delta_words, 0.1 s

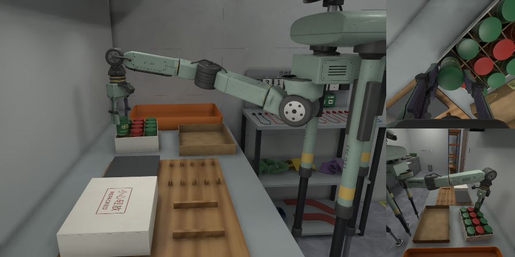R -298 297 1100, 0 100 0, 61 0 79, 47. Base. Camera 440, 0 30 95, 100 1 0

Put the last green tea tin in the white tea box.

R down 30 away 1 tipaway 0 close 5 B500500500
